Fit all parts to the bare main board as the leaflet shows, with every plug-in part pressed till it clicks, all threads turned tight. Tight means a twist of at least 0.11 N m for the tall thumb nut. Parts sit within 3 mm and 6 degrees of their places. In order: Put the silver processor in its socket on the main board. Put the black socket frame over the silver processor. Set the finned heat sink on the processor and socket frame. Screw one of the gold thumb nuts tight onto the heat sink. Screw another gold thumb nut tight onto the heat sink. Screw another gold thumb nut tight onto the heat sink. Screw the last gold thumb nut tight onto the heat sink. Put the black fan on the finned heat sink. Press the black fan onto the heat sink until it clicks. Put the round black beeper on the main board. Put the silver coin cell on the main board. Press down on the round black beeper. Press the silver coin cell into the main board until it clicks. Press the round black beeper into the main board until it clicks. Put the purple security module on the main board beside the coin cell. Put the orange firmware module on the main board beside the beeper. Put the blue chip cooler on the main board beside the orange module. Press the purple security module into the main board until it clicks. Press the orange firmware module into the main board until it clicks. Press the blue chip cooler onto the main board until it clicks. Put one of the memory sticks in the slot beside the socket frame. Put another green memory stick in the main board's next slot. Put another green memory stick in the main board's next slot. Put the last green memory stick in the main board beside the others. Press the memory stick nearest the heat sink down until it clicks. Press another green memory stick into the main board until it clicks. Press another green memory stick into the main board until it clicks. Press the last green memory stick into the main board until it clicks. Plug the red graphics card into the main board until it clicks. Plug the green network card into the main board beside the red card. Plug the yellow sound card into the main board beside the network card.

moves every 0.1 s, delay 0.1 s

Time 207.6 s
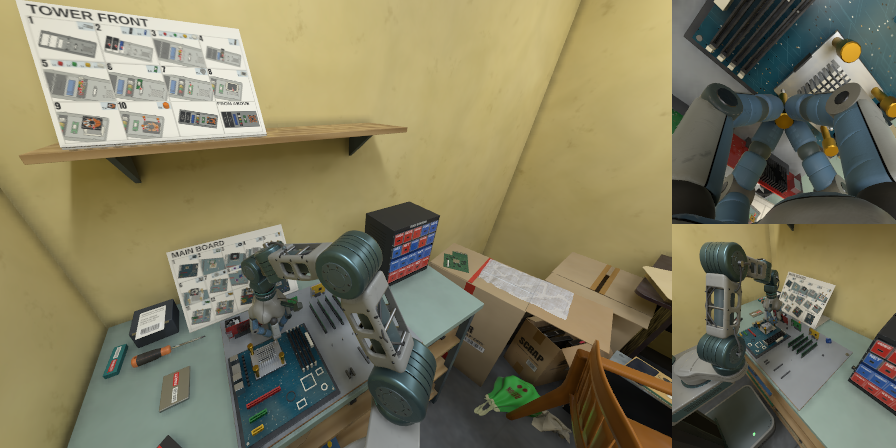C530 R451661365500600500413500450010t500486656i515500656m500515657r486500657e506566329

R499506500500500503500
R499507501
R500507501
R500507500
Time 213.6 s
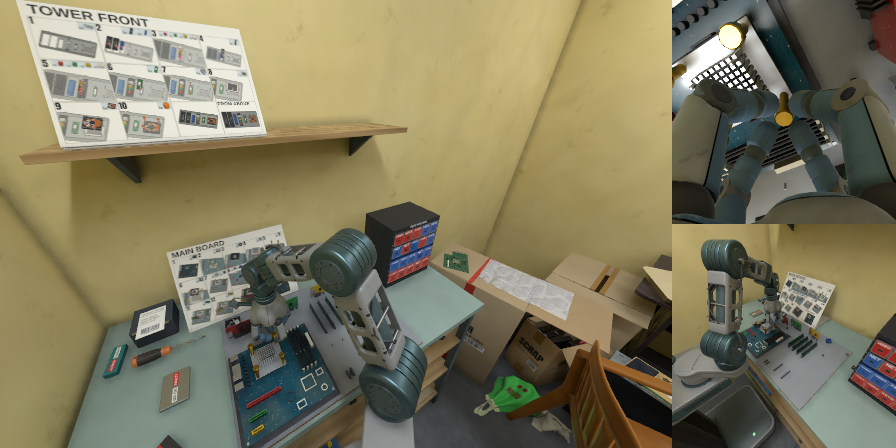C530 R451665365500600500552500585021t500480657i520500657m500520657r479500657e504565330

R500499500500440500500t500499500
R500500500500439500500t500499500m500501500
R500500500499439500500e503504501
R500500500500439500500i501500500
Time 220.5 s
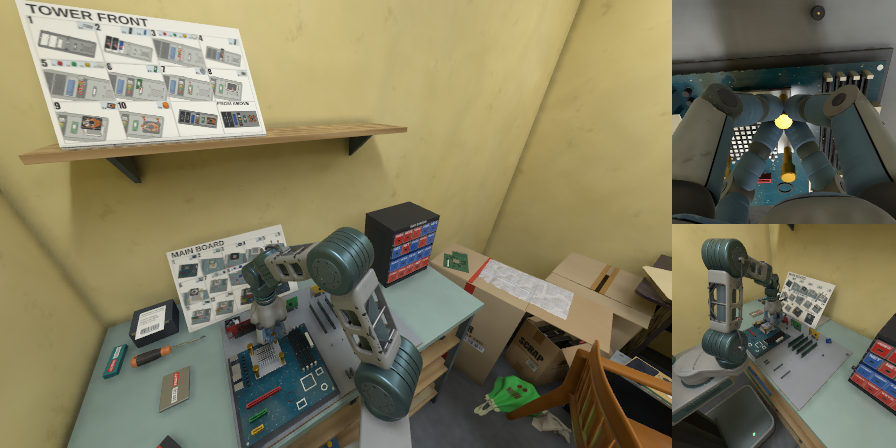C530 R451666365500600500594500467009t500486656i514500657m500514657r485500657e502565330

Rt500513493i478500487m499478487r521500488
Rt500501500i500500499m500501500r501500500
Rt500498500i502500500m500502500r498500500
R500499499t500496500i504500500m500504500r496500500
Rm500503499r496500499
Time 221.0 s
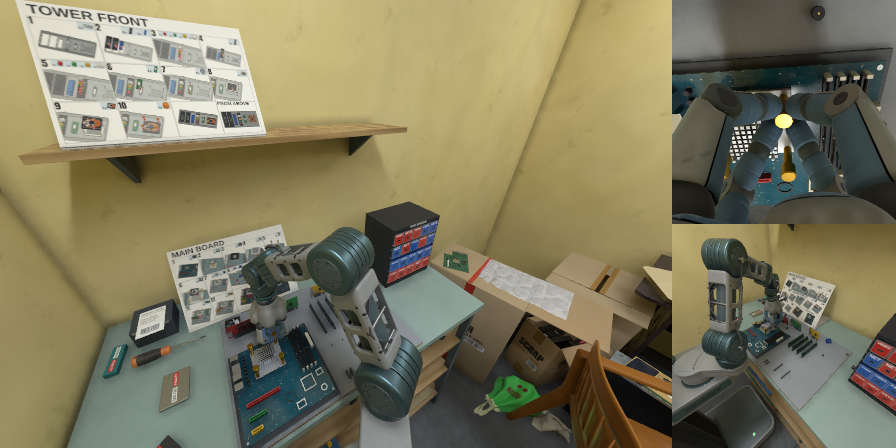C530 R450666365500600500594500467014t500484657i516500657m500517658r484500657e502565330

hold
Rr497500501
Ri501500500r497500501
R500499500r497500501
R500498500r496500501
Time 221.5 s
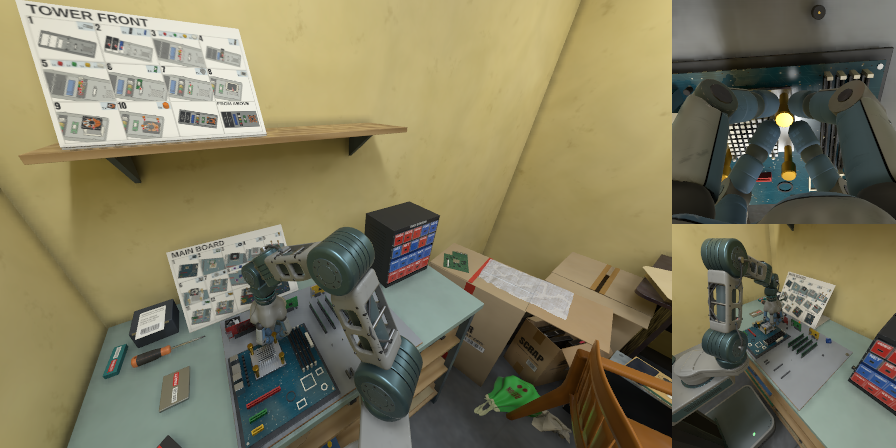C530 R451665365500600500594500467019t500481657i519500657m500519657r482500656e503565330

R500498500500487500500
R500498500500463500500r497500501
R500498500500446500500
R500499500500440500500t500499500i502500500m500501500r500500501
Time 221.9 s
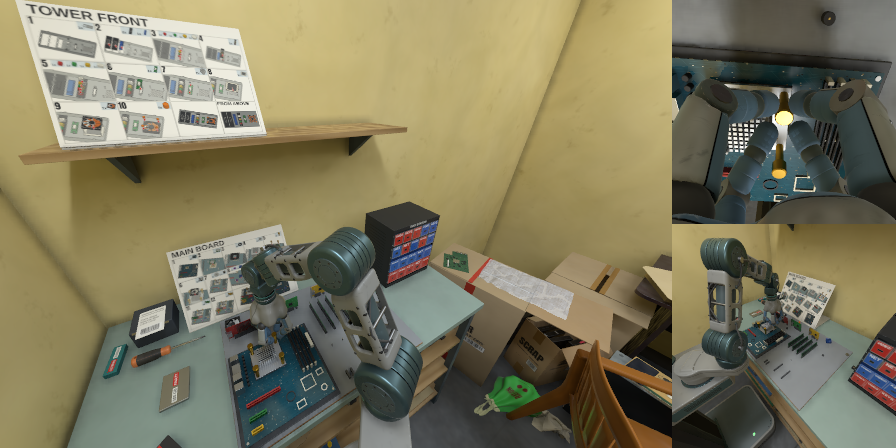C530 R451664365500600500600500501019t500481657i519500657m500519657r478500657e503565330

R500500500500439500500t500498500m500502501r501500500
R500500500500439500500r501500500e503504501
R500500500499439500500
R501500500499439500500i501500500
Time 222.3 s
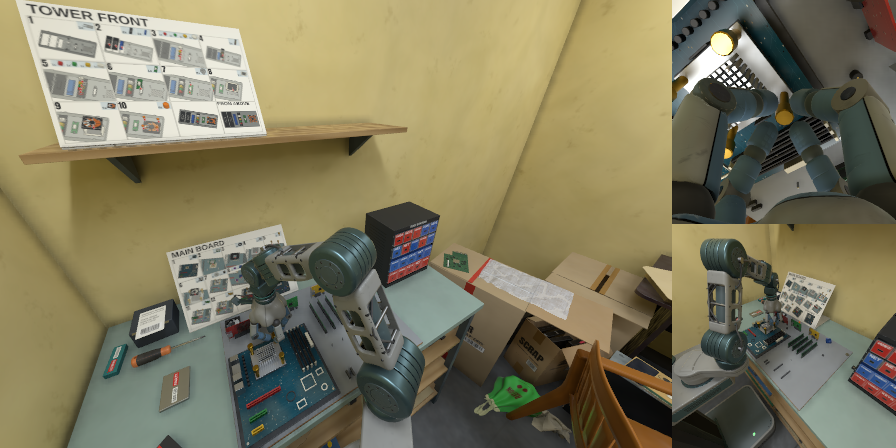C530 R451664365500600500562500579023t500479657i521500657m500521657r479500657e504566330

R500500500500439500500t500499501
R499500500500439500500
R500500500500439500500
R500500501500439500500
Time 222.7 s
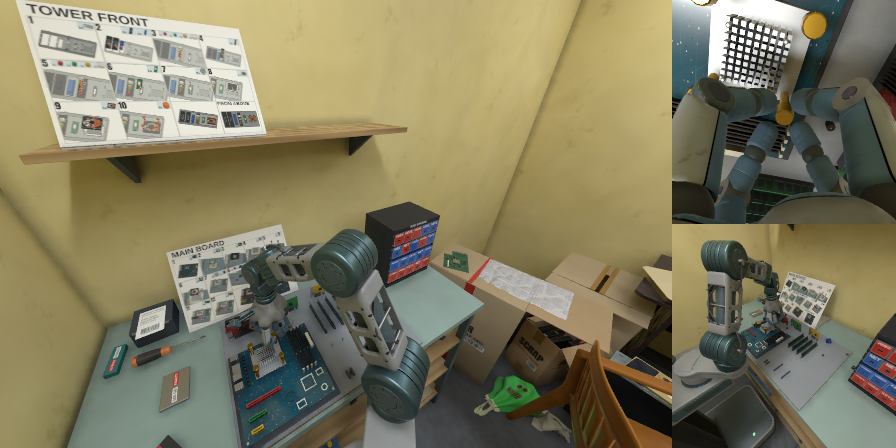C530 R450664365500600500477500597024t500478658i522500657m500521657r479500657e504566330

R500500500500439500500
R500500500500439500500
R500500500500439500500e502505501
R500499500500439500500
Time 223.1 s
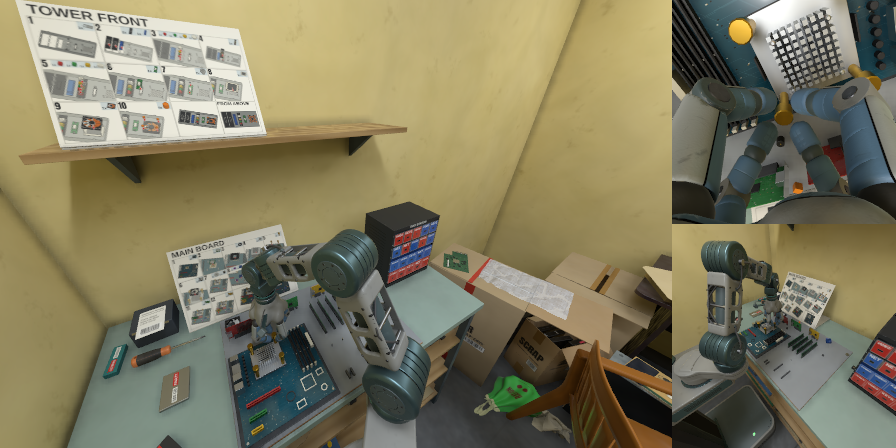C530 R450664365500600500410500543024t500478658i522500657m500521657r479500657e505567330

R501500500500440500500
R499500500500440500500
R499500500500439500500
R500499500500439500500
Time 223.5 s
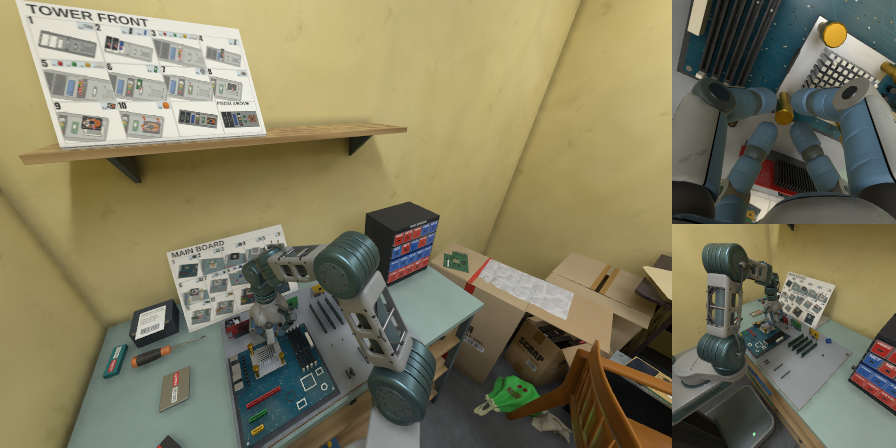C530 R450664365500600500410500457024t500478658i522500657m500521657r479500657e505567330

R501500500500439500500
R500500500500439500500
R500500500500439500500
R500500500501439500500
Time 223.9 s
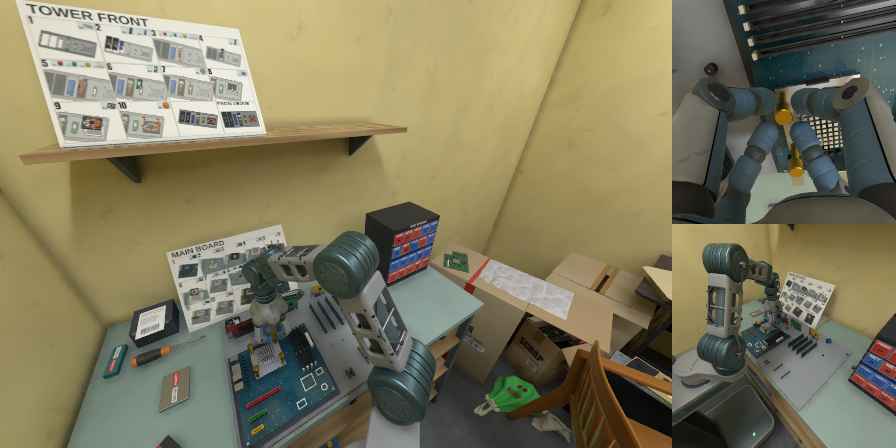C530 R451664365500600499477499403024t500478658i522500657m500521657r479500657e505567330

R500501500501439500500e501503499
R500503500500439500500
R500504500500453500500
R500502500500476500500
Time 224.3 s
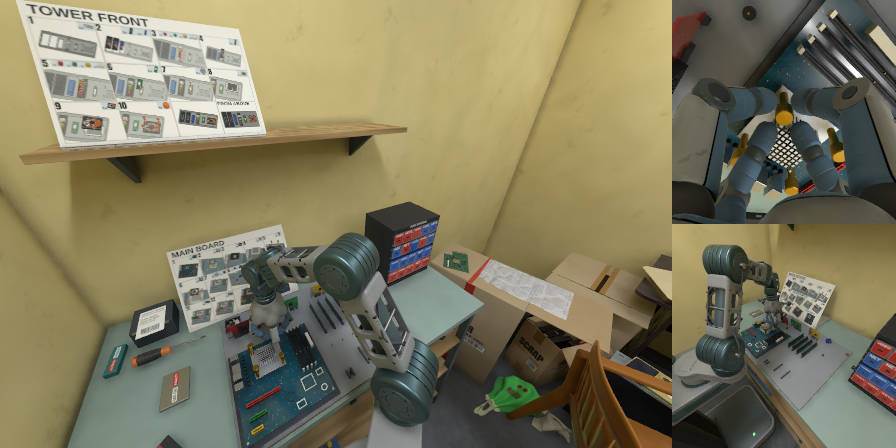C530 R450665365500600500560500420024t500478658i522500657m500521657r479500657e505568331

R500500499
hold
hold
Rt500506500i490500500m500495500r505500500
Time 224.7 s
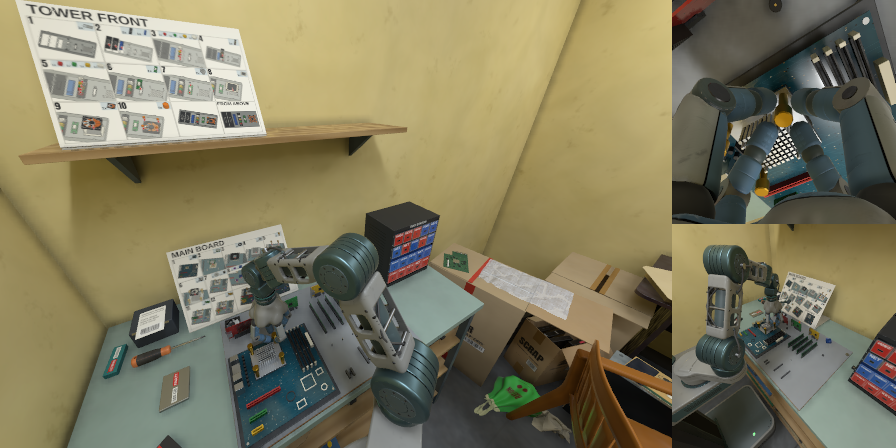C530 R451665365500600500569500428024t500478658i522500657m500521657r479500657e505568330

hold
Rt500506500i495500500m500495500
Rt500506500i500500499m500495500r505500500
Rt500501499m500495500r501500500
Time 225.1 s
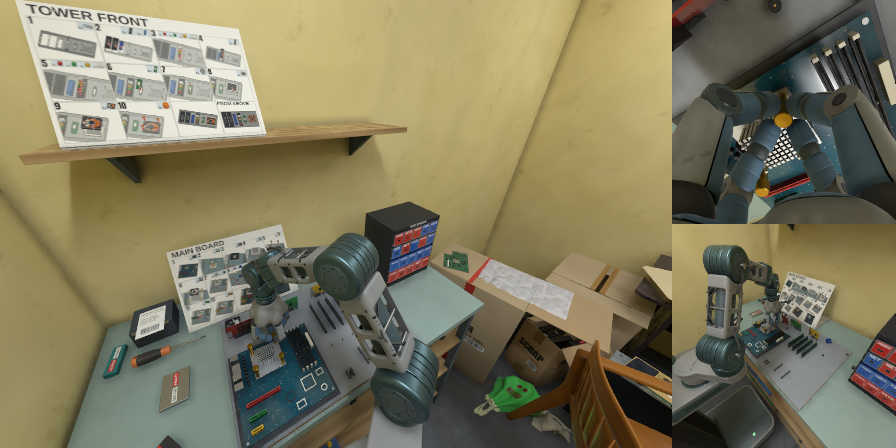C530 R451665365500600500569500427014t500484659i516500658m500517658r483500658e505568330

Rt500511493i481500490m500484491r516500491
Rt500520487i467500480m500472481r528500481
Rt500521487i468500480m500471480r529500481
R500499500500512500500
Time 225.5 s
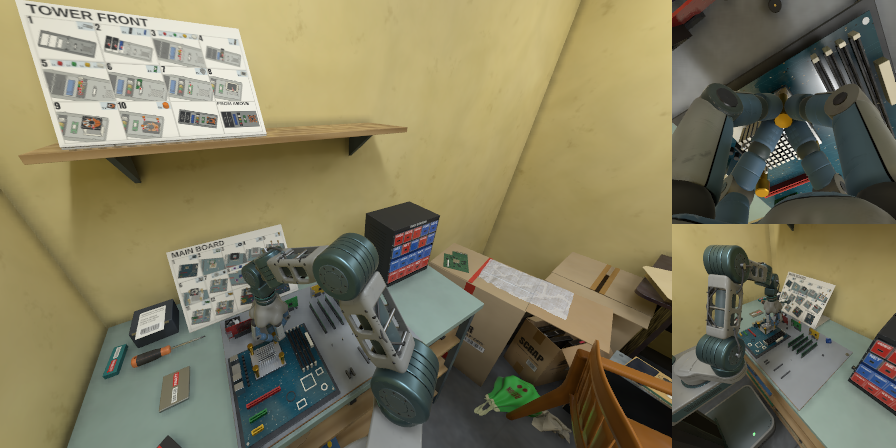C530 R451666365500600500569500427010t500485657i514500657m500514657r485500657e505568330

R500499500500534501500
R500499500500551501500t500521487i468500478m500470478r530500479
R500499500500556500500t500524485i464500474m500467475r533500476
R500499500500557500500t500526483i461500471m500463471r536500472e500501500
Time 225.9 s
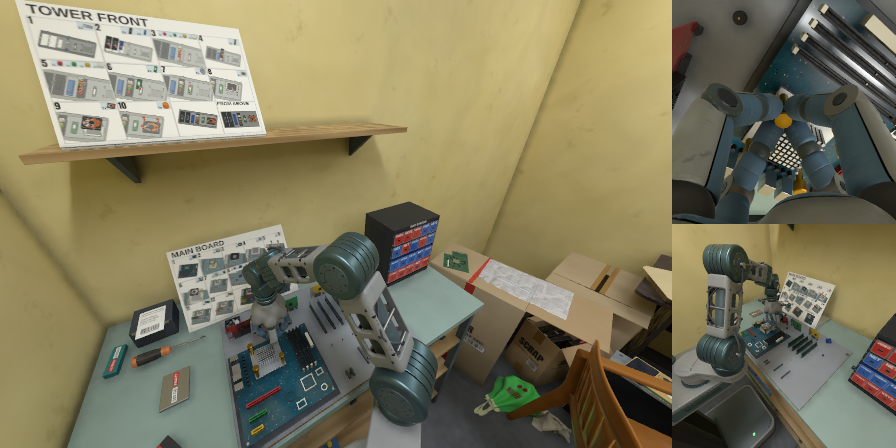C530 R451666365500600500523500403010t500485657i514500657m500514657r485500657e505568330

R500499500500557500500t500527482i460500469m500462469r538500470
R500499500500557500500
R500499500500557500500
R500499500500556500500
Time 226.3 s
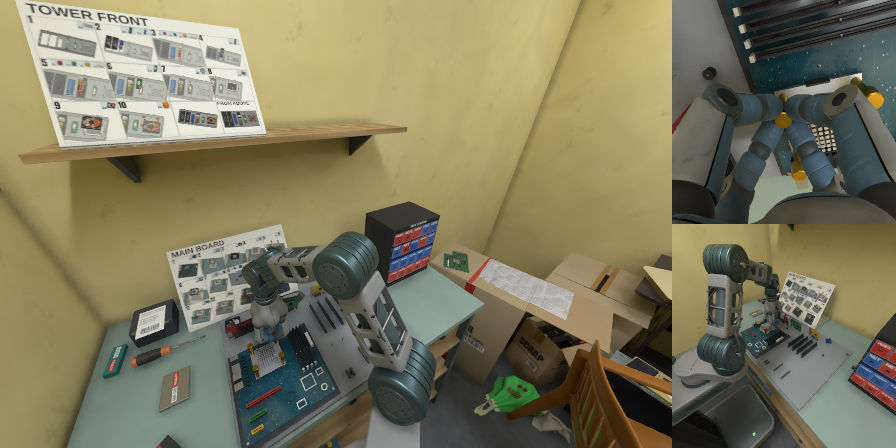C530 R451666365500600500435500424010t500485657i514500657m500514657r485500657e505567330

R500499500500556500500
R500499500500557500500e501501500
R500499500500557500500
R500499500500557500500
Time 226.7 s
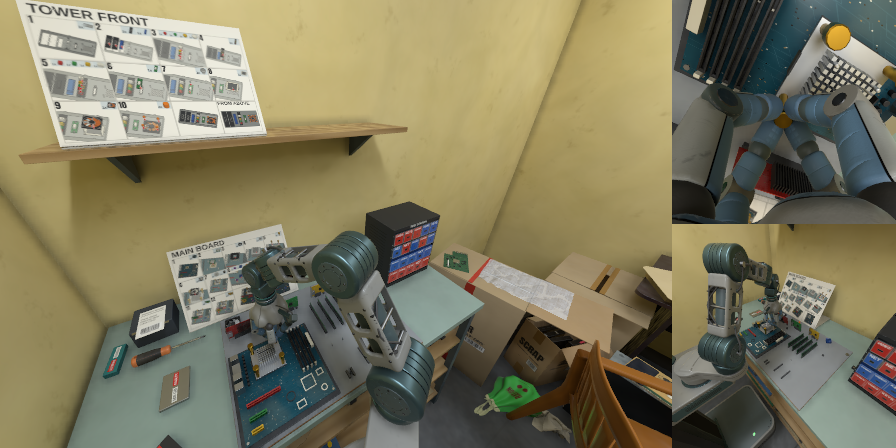C530 R450666365500600500400500497010t500485657i514500657m500514657r485500657e504567330

R500499500500557500500
R500499500500556500500
R501499500500556500500
R501499500500557500500
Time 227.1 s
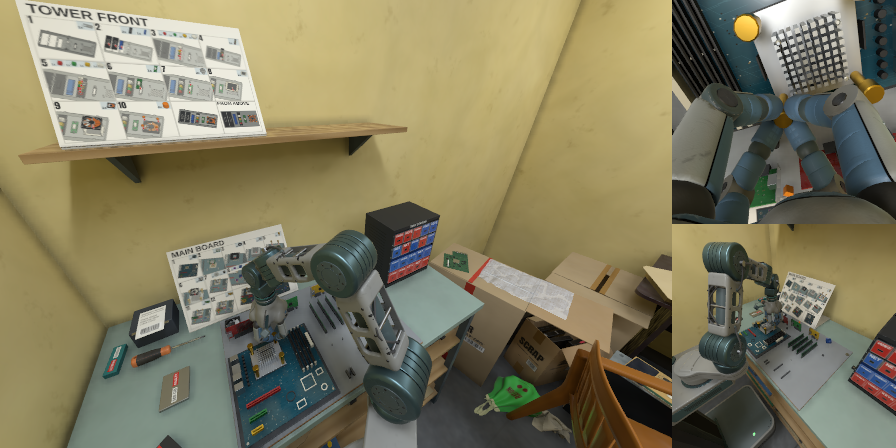C530 R450666365500600500430500571009t500485657i514500657m500514657r485500657e504566330

R500499500500557500500e501501500
R500499500500556500500
R501499500500556500500
R500499499500557500500
